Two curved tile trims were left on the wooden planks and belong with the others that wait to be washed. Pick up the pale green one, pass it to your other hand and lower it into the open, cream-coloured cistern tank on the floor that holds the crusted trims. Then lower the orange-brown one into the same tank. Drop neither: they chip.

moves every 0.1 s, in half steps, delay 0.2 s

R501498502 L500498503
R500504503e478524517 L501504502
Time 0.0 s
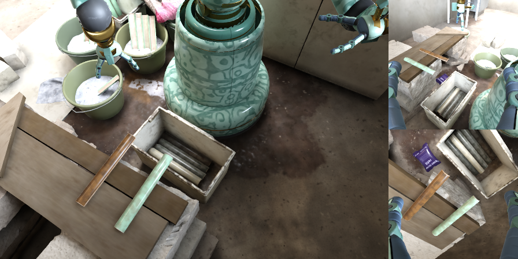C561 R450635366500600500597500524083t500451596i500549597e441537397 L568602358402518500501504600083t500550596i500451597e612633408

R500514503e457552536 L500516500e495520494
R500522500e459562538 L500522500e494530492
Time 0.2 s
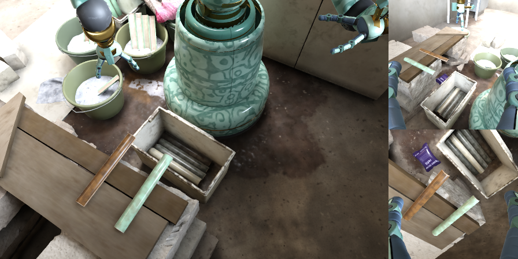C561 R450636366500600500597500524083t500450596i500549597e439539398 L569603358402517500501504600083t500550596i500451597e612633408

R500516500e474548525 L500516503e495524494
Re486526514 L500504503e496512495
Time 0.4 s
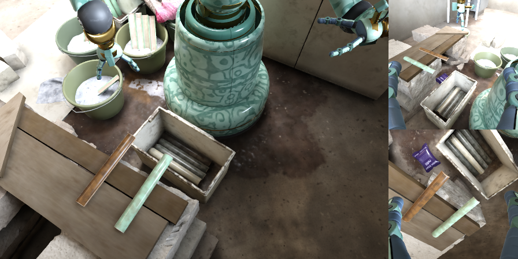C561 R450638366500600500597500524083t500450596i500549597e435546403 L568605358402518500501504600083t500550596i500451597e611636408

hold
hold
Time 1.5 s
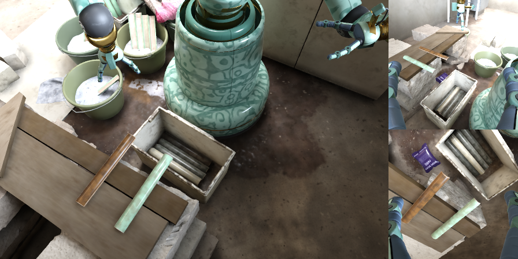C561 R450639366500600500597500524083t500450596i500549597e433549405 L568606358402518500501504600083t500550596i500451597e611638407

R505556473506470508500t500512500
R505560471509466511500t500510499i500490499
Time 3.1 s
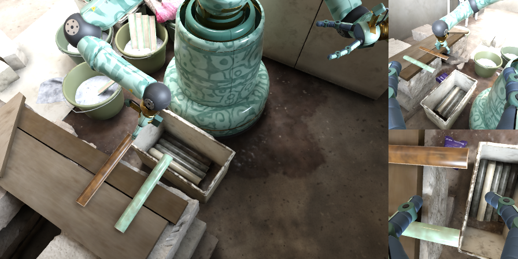C561 R459673343455589497531519593054t500468596i500532597e432620385 L568606358402518500501504600083t500550596i500451597e611638407

R515512480501466514500
R516512482503466513500
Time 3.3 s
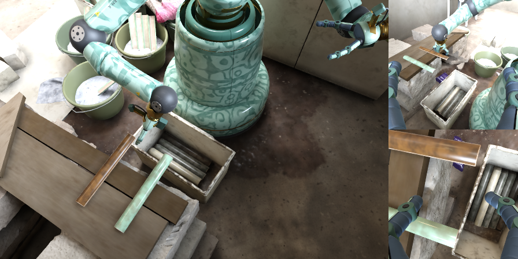C561 R461675341450586492517519597054t500468596i500532597e434623383 L568606358402518500501504600083t500550596i500451597e611638407

R516512482503464513500
R515510483501464514500
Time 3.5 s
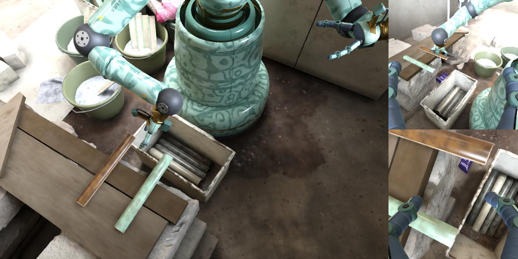C561 R462677338447584486504519598054t500468596i500532597e436625382 L568606358402518500501504600083t500550596i500451597e611638407

R513510484500464513500
R513508484500464513500
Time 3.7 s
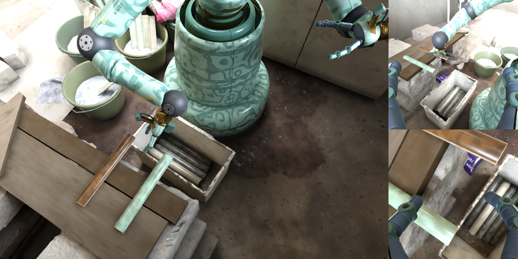C561 R464678336445581479490518598054t500468596i500532597e438626380 L568606358402518500501504600083t500550596i500451597e611638407

R513508484500464513500
R513508484502464512500
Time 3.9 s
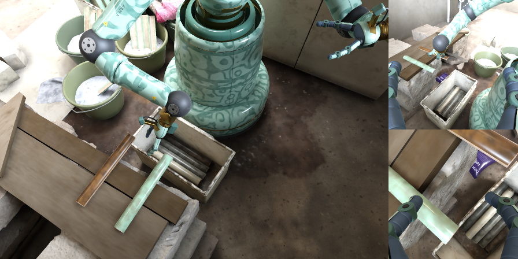C561 R465679334445578472476517595054t500468596i500532597e438627380 L568606358402518500501504600083t500550596i500451597e611638407

R514508486502464512500
R513506487501466514500
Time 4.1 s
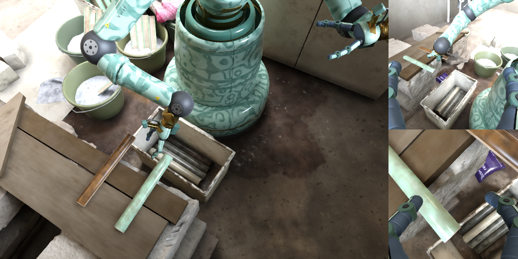C561 R467680332446576465462515591054t500468596i500532597e439627379 L568606358402518500501504600083t500550596i500451597e611638407

R510506487500466513500
R510506487500464513500
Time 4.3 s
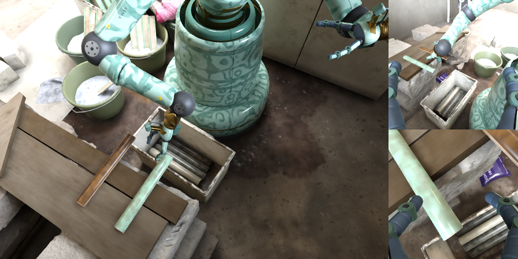C561 R468681331447573458450512586054t500468596i500532597e440627378 L568606358402518500501504600083t500550596i500451597e611638407

R510506487500464513500
R508506488500464513500
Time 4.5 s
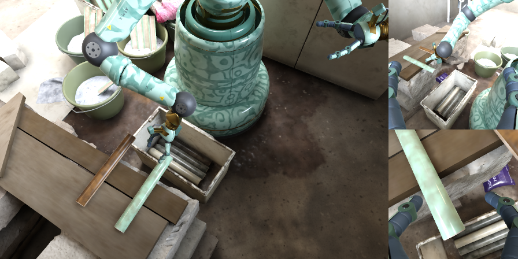C561 R469682329449571451439510578054t500468596i500532597e440627378 L568606358402518500501504600083t500550596i500451597e611638407

R504506489498464514500
R503506490498466514500
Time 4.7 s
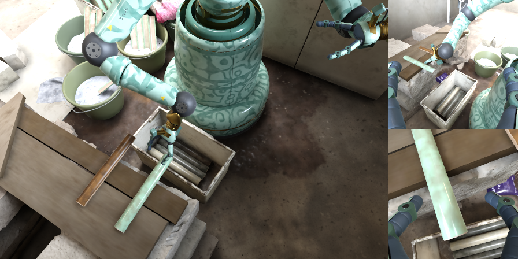C561 R471682328453569445428506569054t500468596i500532597e440627378 L568606358402518500501504600083t500550596i500451597e611638407

R502506493499472511500
R502504496499480508500
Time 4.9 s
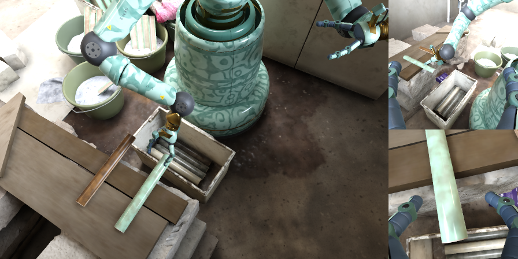C561 R471683326457566438420503559054t500468596i500532597e439626378 L568606358402518500501504600083t500550596i500451597e611638407

R499502498500490503500
R500500500500496500500
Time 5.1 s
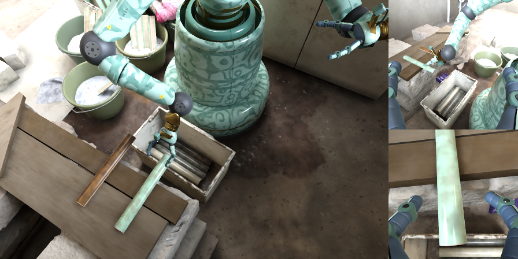C561 R471684326460564435415500553054t500468596i500532597e439626378 L568606358402518500501504600083t500550596i500451597e611638407

hold
hold
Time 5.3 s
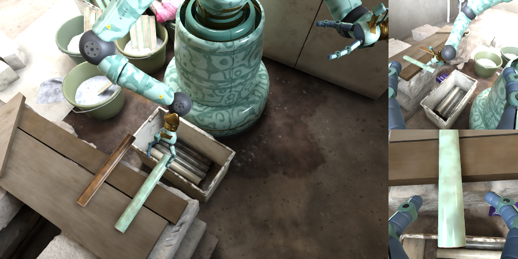C561 R471684325461564434414500551054t500468596i500532597e438626378 L568606358402518500501504600083t500550596i500451597e611638407

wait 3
R498496501
hold
hold
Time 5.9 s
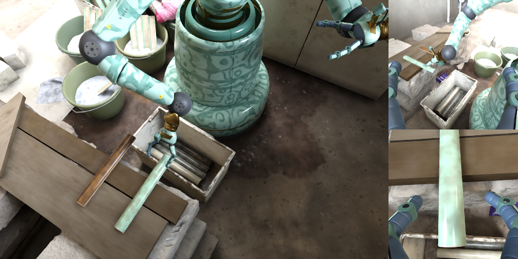C561 R471684325461564434414500551054t500468596i500532597e438625379 L568606358402518500501504600083t500550596i500451597e611638407

hold
R494514489
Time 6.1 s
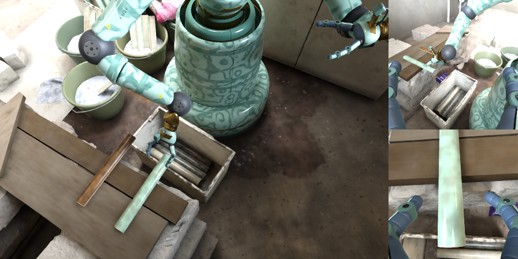C561 R471684325461564434414500551054t500468596i500532597e438625379 L568606358402518500501504600083t500550596i500451597e611638407

R490532477
R485540471
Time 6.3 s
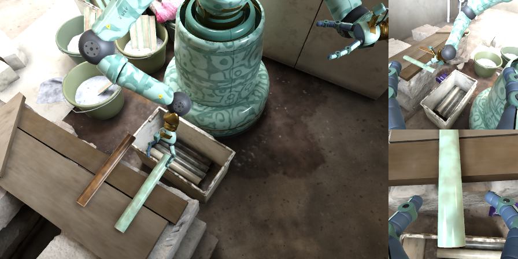C561 R471685324461564434414500551054t500468596i500532597e439626378 L568606358402518500501504600083t500550596i500451597e611638407

R484540470500502500500
R487532474
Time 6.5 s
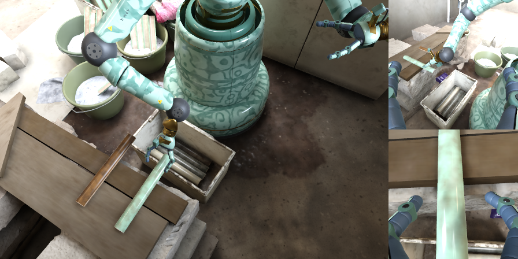C561 R469690321461564434414500551054t500468596i500532597e441628378 L568606358402518500501504600083t500550596i500451597e611638407

R492520483
R497510492
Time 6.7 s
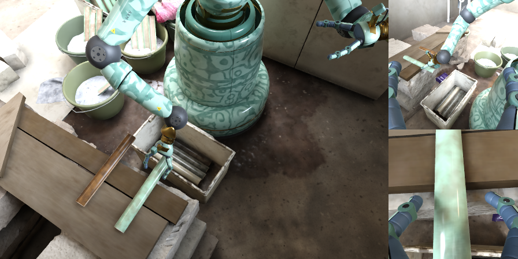C561 R468693318460565435415500552054t500468596i500532597e443629377 L568606358402518500501504600083t500550596i500451597e611638407

R499502498
hold
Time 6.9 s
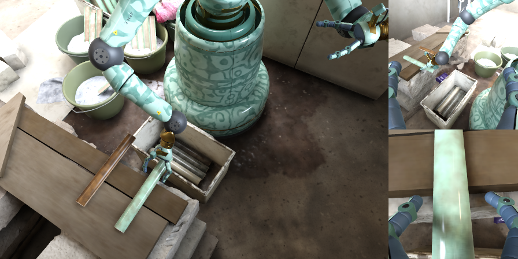C561 R467695317460565435415500552054t500468596i500532597e443630377 L568606358402518500501504600083t500550596i500451597e611638407

hold
R500498500
R502500499
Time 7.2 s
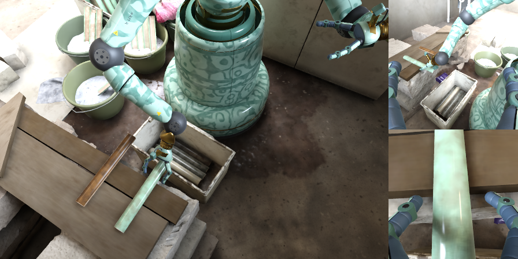C561 R467695317460565435415500552054t500468596i500532597e443630377 L568606358402518500501504600083t500550596i500451597e611638407

hold
hold
R501498502
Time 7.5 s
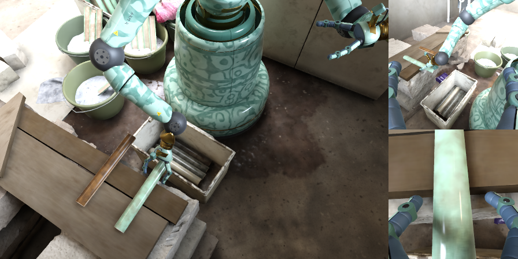C561 R467695317460565435415500552054t500468596i500532597e444630376 L568606358402518500501504600083t500550596i500451597e611638407

hold
Rt500506500i500494500
Rt500512500i500488500
Ri500488500
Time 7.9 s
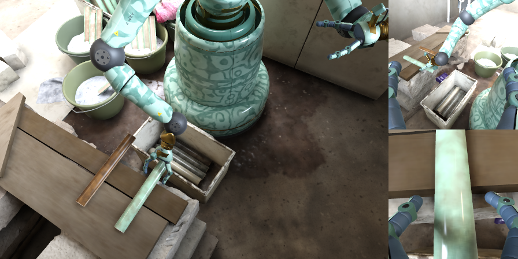C561 R467695317460565435415500552052t500469597i500531597e444630376 L568606358402518500501504600083t500550596i500451597e611638407

Rt500510500i500488500
Rt500511497i500484496
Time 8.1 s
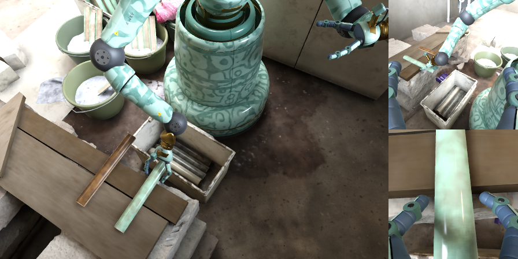C561 R467695317460565435415500552035t500478597i500523597e444630376 L568606358402518500501504600083t500550596i500451597e611638407

Rt500525488i500466481
Rt500534476i500457461
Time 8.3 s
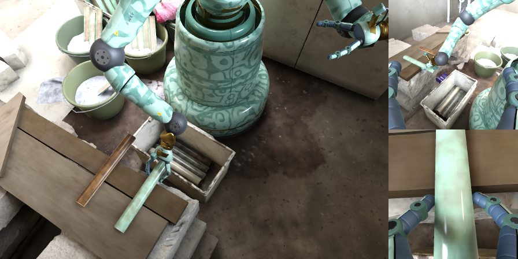C561 R467695317460565435415500552029t500480597i500520597e444630376 L568606358402518500501504600083t500550596i500451597e611638407

Rt500533478i500458463
Rt500532480i500458465
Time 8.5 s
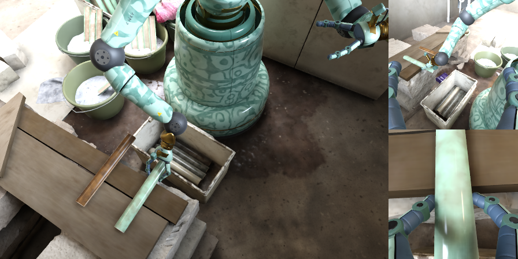C561 R467695317460565435415500552026t500482596i500519596e444630376 L568606358402518500501504600083t500550596i500451597e611638407

Rt500530481i500458466
Ri500459467
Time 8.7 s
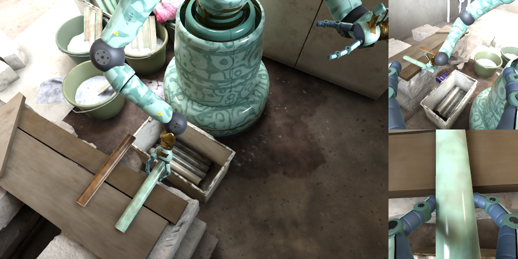C561 R467695317460565435415500552025t500483595i500519596e444630376 L568606358402518500501504600083t500550596i500451597e611638407

R500494500498500501500t500529482i500459468 Lt500496500i500506500
R501482502491500505500 Lt500488500i500512500
R501466502486500508500 Lt500488500i500512500
R501452504482496512500 Lt500490500i500511500
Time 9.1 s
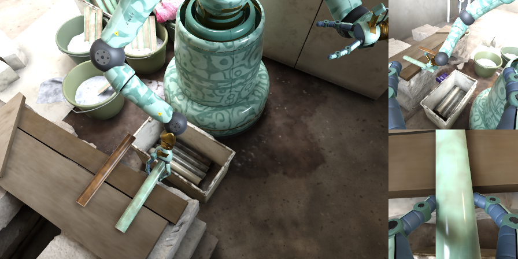C561 R467694317460563434415500552025t500483595i500519596e444630377 L568606358402518500501504600082t500547597i500454597e611638407

R502446506477490513500 Lt500493500i500504500
R509460508479478509500 Li500504500
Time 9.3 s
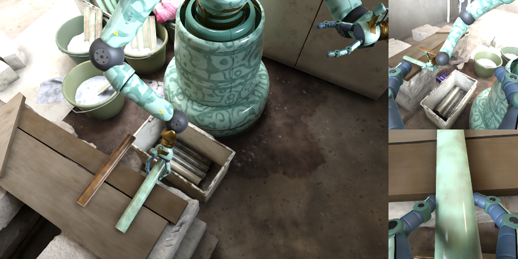C561 R468689317458556429414500551026t500483595i500519596e442629377 L568606358402518500501504600063t500537597i500464597e611638407

R517478512485468504500 Lt500495501i500516499
R524492517490464503500 Lt500504500i500502500
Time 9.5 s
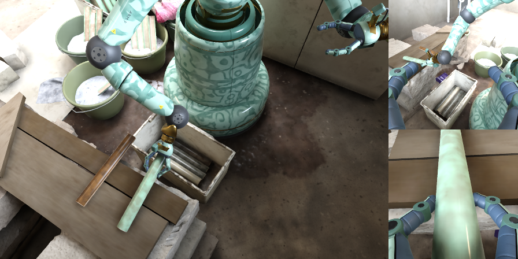C561 R468685317459550424412500547026t500483595i500519596e440627378 L568606358402518500501504600058t500534597i500466597e611638407

R525496519490464500500 Lt500500499
R528498519490464500500 Lt500500499
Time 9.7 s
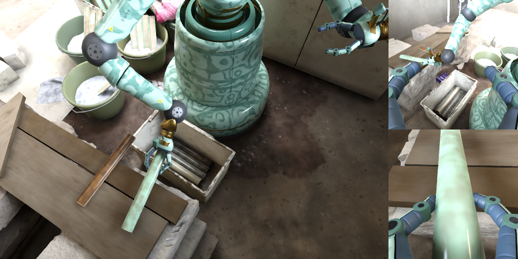C561 R470683319469546417406501535025t500483595i500519596e438626379 L568606358402518500501504600048t500532597i500473597e611638407

R532500521490462500500
R535502521490462497500
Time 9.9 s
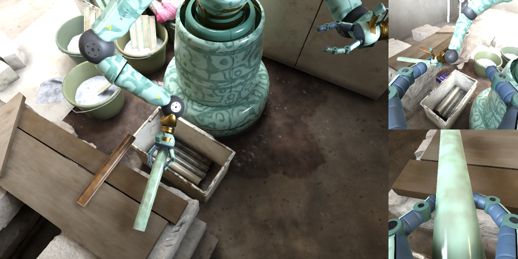C561 R473683320480543412403502523025t500483595i500519596e437625381 L568606358402518500501504600053t500534597i500470597e611638407

R536504523490462497500
R539506523490464497500
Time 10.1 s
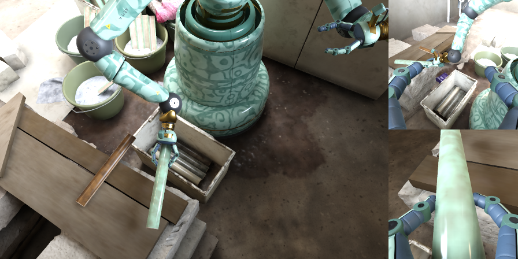C561 R477683323493540408400503508025t500483595i500519596e436625382 L568606358402518500501504600054t500533596i500468597e611638407

R540506525490464497500 L500500503
R543506525490462497500 L496508498499500496500
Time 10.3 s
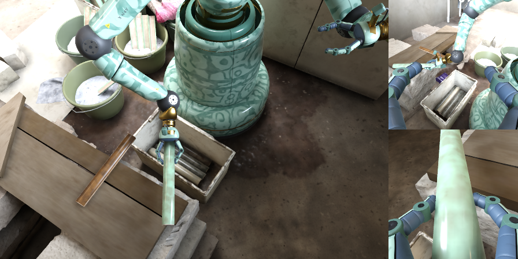C561 R481684325507537407400504494025t500483595i500519596e436625383 L568606358402518500501504600054t500533596i500468597e611638407

R544504526490462497500 L491518495498502491500
R542500528492464496500 L484530490500504487500
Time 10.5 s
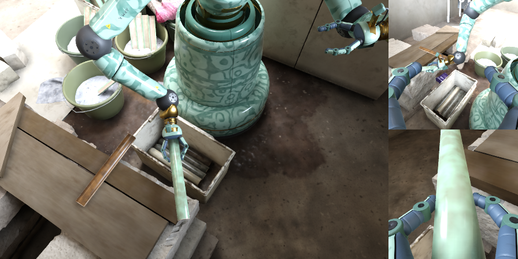C561 R486685328520533408402504481025t500483595i500519596e436626383 L568606358402518500501504600054t500533596i500468597e611638407

R541496529492464496500 L480538488500504484500
R536492530492462496500 L476546486499504480500
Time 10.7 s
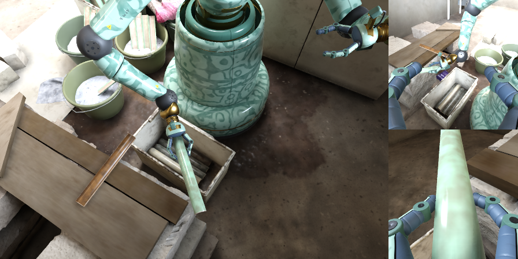C561 R491685330533530410406504467025t500483595i500519596e436626383 L567609357402522501502504600054t500533596i500468597e610638406

R532486528493462498500 L474552483500504477500
R528480529493462498500 L472554481499506476500
